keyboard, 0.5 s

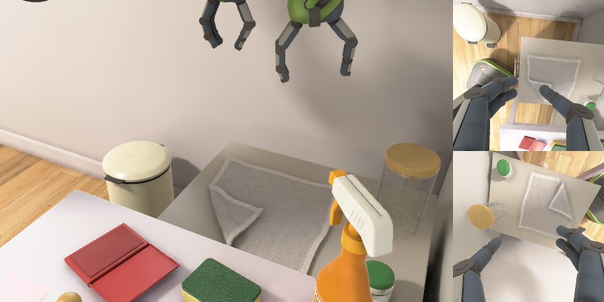R 157 294 714, 10 99 -1, -99 10 9, 89, tips 0 -54 146, 12 53 147, -12 53 147. L 2 308 911, 0 100 0, 89 0 -45, 35, tips 0 27 146, 12 -26 146, -12 -26 146. Camera 639, 0 55 84, 100 0 0

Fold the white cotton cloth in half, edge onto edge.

R> a1 f49 s1 L> a1 f49
